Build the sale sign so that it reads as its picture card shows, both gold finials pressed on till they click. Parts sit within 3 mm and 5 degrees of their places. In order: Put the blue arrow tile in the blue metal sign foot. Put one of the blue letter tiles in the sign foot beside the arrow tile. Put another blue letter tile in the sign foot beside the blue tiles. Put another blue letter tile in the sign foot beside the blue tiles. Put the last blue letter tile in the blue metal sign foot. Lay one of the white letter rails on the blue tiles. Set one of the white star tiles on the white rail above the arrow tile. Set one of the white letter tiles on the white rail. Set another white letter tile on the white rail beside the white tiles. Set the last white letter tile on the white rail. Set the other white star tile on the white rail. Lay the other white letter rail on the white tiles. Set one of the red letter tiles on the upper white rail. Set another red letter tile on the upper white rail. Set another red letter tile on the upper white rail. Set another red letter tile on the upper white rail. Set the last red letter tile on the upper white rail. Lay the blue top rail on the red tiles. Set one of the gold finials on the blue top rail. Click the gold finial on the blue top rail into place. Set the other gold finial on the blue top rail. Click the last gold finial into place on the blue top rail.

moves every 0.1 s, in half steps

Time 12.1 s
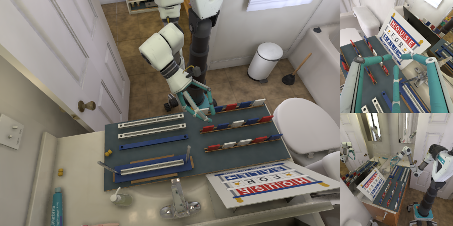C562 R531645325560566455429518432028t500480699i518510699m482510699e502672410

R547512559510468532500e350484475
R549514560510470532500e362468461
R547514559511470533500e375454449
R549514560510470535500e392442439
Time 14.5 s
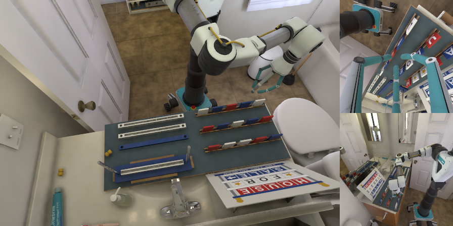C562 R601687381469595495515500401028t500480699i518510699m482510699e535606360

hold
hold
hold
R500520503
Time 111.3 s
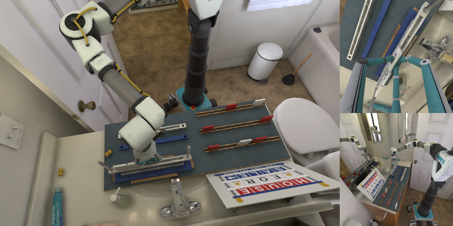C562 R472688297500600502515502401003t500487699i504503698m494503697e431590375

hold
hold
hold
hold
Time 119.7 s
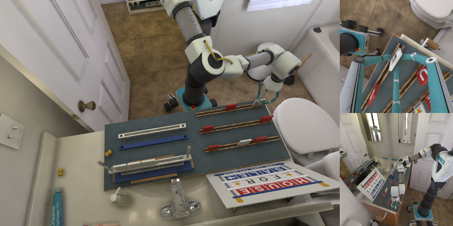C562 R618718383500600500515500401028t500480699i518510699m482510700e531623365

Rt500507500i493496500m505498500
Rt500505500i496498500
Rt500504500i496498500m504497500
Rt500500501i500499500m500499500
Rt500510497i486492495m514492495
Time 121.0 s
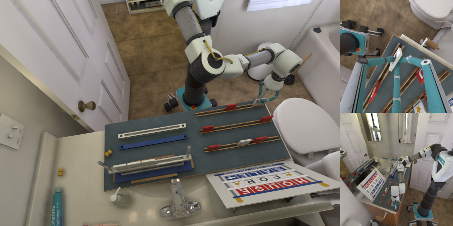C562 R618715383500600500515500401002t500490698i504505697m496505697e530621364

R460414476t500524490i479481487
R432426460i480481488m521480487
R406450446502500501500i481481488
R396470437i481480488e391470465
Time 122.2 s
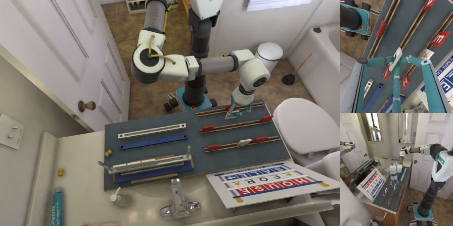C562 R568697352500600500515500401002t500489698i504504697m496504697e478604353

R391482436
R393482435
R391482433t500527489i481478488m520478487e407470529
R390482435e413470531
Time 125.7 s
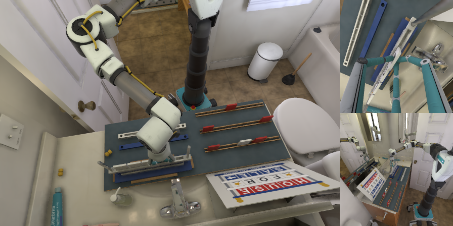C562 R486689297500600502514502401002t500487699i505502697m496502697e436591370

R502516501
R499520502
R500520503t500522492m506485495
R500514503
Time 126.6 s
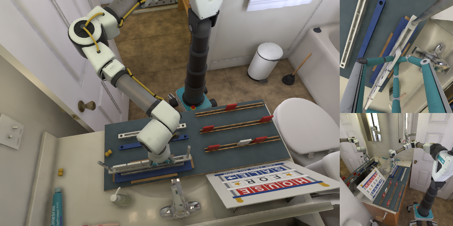C562 R486692297501600502514501401002t500487699i505502697m496502697e437593370

R502480504
R500476503
R502480504
hold
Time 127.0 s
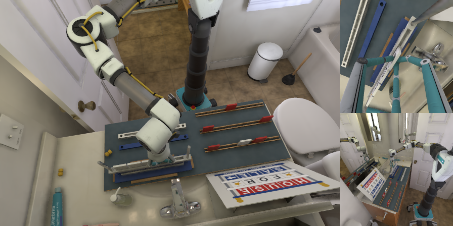C562 R486689297501600502514501401002t500487699i505502697m496502697e436592371

Rm505486495
R500496503
hold
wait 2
R499502502503500500500
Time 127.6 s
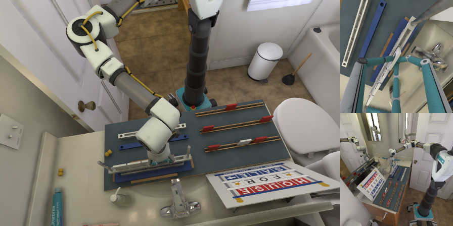C562 R486689297501600502514502401002t500487699i505502697m496502697e436592371

R496508499504500498500
R496514499
R499518502
R499522504
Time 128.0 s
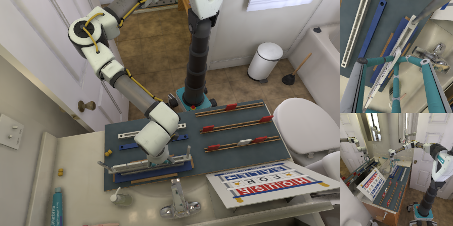C562 R485692297502600504514503401002t500487699i505502697m496502697e437593370

R502522504
R499518504t500523491
Rt500525490i492485494m507484495
Rt500526489i490483493m509483494
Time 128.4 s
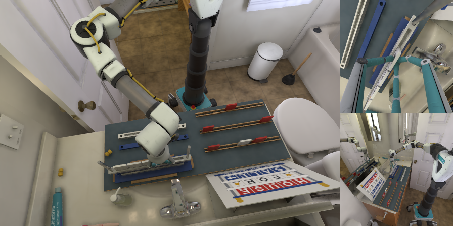C562 R486693297502600503514503401002t500487698i505502697m496502697e438593370

Rt500529488i487482492m512481492
Rt500530487i486480491m513480491
R499514504t500533485i482478488m517478488
R499506504
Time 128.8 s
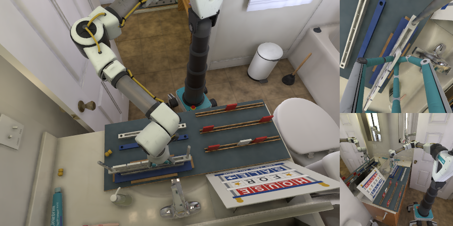C562 R486693296502600503514503401002t500487698i505502697m496502697e438593369

R502498504t500525490i485486492m514486492e500494500
R502496504t500508497i495494498m504494498
Rt500499500i501500500m499500500
Rt500498500i501500500m499500500
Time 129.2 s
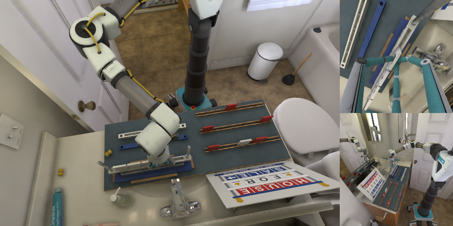C562 R486692296502600504514503401004t500486698i505503697m496503697e438592369

Rt500499500i502500500m498500500
Rt500499500i502501500m498501500
Rt500495500i507504500m493503500
Rt500493500i510506501m490506501
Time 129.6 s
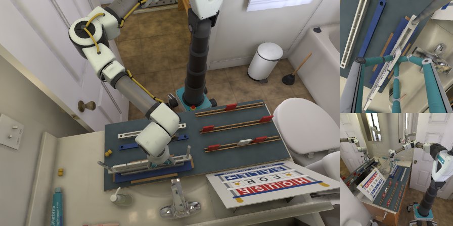C562 R485693297502600504514503401011t500483698i508505697m492505697e438592369

Rt500495501i508505502m491505502
Rt500499501i505503502
R502494504t500502501
R502476504
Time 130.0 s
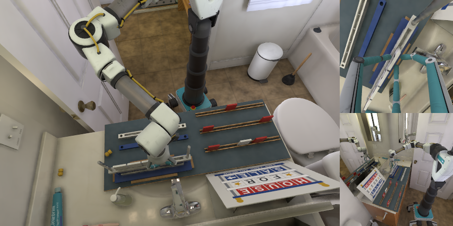C562 R486693297502600504514503401027t500479699i517510699m483509699e438592369

R502454507m499501500
R509434521498502499500
R517426541500502497500
R534444574500500494500
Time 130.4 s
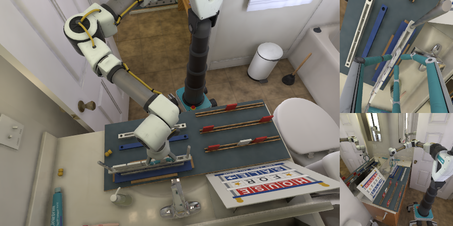C562 R487683299502600503513503401027t500480700i517510699m483510699e434589372

R550470598501500493500
R567496607501500490500
R582512598502500488500
R598528576502498488500e509510492
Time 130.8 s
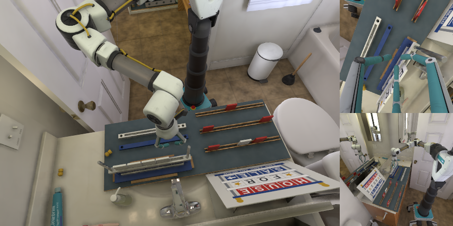C562 R498681316508600503514502401027t500480700i517510699m483510699e428589377

R609540554503498490500e528512474
R618548535501500490500
R621550524501500490500
R622546517501500490500
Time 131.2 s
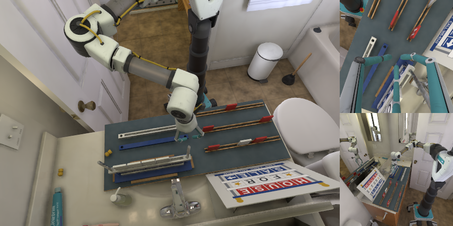C562 R518689323513599504514502401027t500480700i517510699m483510699e435592371

R624542511501500490500
R625540507501500490500
R627538506501500490500e578530458
R628536504499500489500
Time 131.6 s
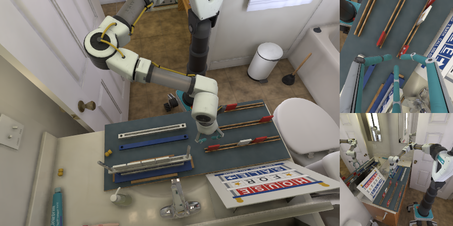C562 R540697325519598505514502401027t500480700i517510699m483510699e449598363

R626534503499500489500
R626534503499500489500
R626534503501500490500
R626534503498500490500e592536479
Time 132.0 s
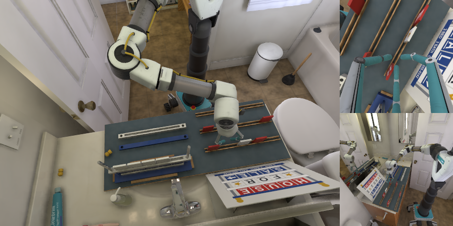C562 R563703325525597505515502401027t500480700i517510699m483510699e465605357

R621534503498500490500e591532483
R602528503499500492500
R578520504
R546510502498500496500
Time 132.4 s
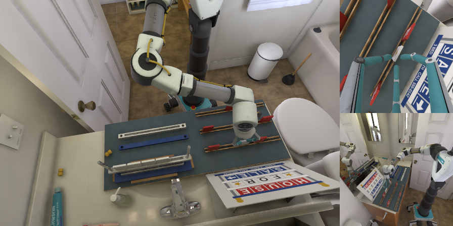C562 R583709325529595506515501401027t500480700i517510699m483510699e481610354

hold
hold
hold
R500498503
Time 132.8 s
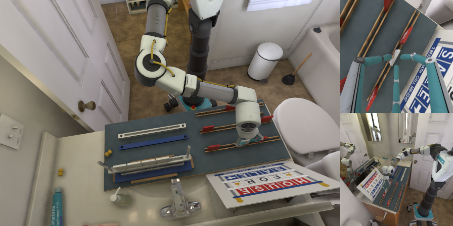C562 R585709324530595505515500401027t500480700i517510699m483510699e482611354

hold
hold
R500498503
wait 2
R500516503
R500534503
R500548503
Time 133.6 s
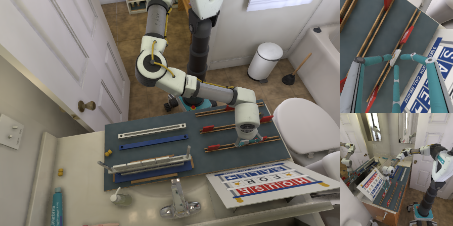C562 R585712325530595505515500401027t500480700i517510699m483510699e483612355

R502544501
R502530504
R503512503
R500502503
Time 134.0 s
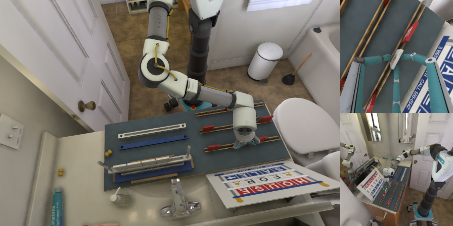C562 R585718324530595505515500401027t500480700i517510699m483510699e484616355

Rt500503500i498499500m502499500
Rt500505500i496498500m506496500
Rt500505500m503498500
Rt500505500i496498500m504498500
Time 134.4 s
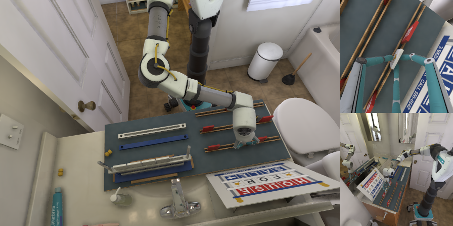C562 R585719324530595505515500401018t500484700i514508699m487508699e484616355

Rt500504500i496498500m504498500
Rt500504498i495497498m505497498
Rt500517493i479488491m521488491
Rt500528487i467480482m533481482
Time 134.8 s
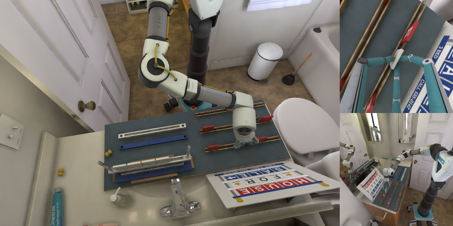C562 R585719324530595505515500401006t500489698i506506697m494506697e484616355

R502494501t500533485i467478480m533478480
R502472501t500531486i471479482m528479482
R497446503t500528487i473479483m526479483
R476420503t500527488i474479484m525479484e460456492
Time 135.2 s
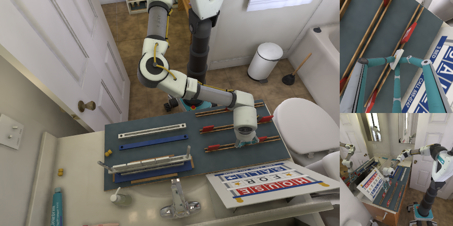C562 R585715324530595505515500401002t500490697i504505697m496505696e483614355

R449408504t500526489i476479485m524479485e434446497
R414420503e411450506
R390440503m523478486e395460518
R374460503503498500500e389466529
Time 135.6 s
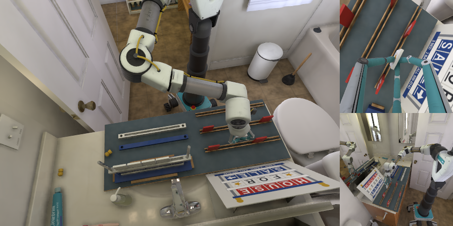C562 R572701324530595504515500401002t500490698i504505697m496505696e469605356

R371466503i477478486m522478486e389470537
R368470503e393468543
R368470503t500526489i479479486m521478486e395468549
R368470503t500525489i479479487m520479487e403468552
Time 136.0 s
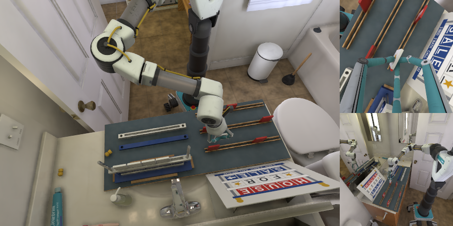C562 R548696324531595505515500401002t500490698i504505697m496505697e449600363

R370470502i480479487m519479487e407466557
R371470500m519479488
R371470497502500501500t500527489m520478487
R370468492t500528488i479478486m521478486
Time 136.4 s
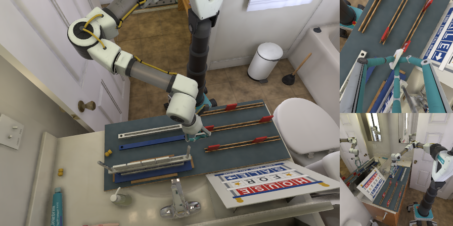C562 R525691324531595505515500401002t500489698i504504697m496504697e433594374

R371468485
R380470466
R395472445i480478486m520477486
R432480413
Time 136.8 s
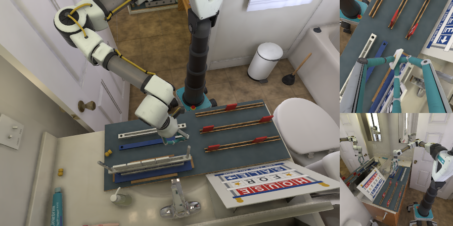C562 R503686318531595506515501401002t500489698i504504697m496504696e424590382

R470488393502498501500i480478487m519477487e550504448
R497506405
R506516431
R504516467
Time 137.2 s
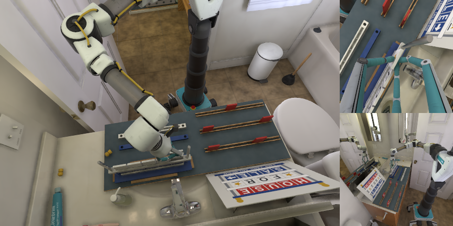C562 R499687301531595507516502401002t500489698i504504697m496504697e432591374

Ri482478487m518477487
hold
R502498504
hold
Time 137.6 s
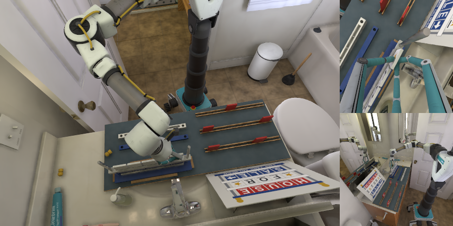C562 R499688300530595507516502401002t500489698i504504697m496504696e434592372

Ri482477487m517476487
R502498504497504500500
R503500505496506499500
R503508505
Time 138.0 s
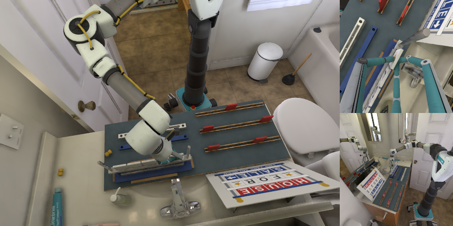C562 R500688300531595505514501401002t500489698i504503697m496503696e433592373

R502514507t500530487i483476487m517476487
R502520504
R502520501
R500514503m516475488
